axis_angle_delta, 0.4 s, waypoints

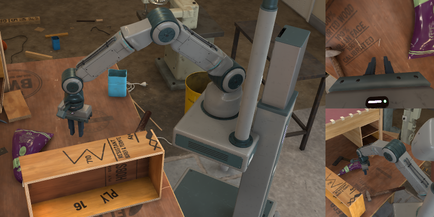R 461 422 79, -1 -1 -100, 97 22 -1, 22. Camera -342 1425 1137, 34 -73 -59, -89 -46 6

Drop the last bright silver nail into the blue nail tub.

position: -0.7 3.8 -3.0; rotation: 0.14 -0.14 -0.98 3.9
